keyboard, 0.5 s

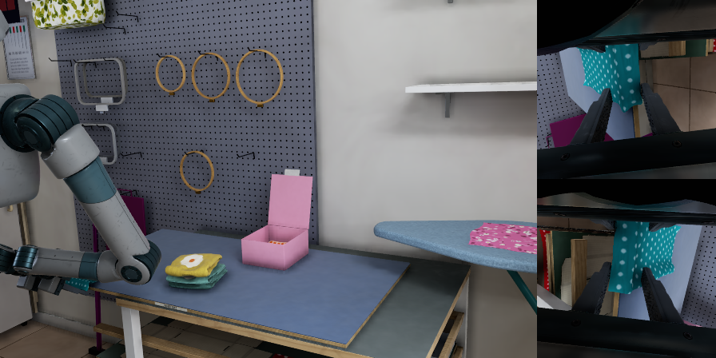R -613 643 1609, 33 60 73, 33 -80 50, 48. L -680 642 1645, 50 55 66, -23 83 -51, 46. Base. Camera 657, -1 20 98, 100 4 0

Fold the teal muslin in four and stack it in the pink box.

R> a3 r9 s5 x5 L> a3 r8 s5 x4
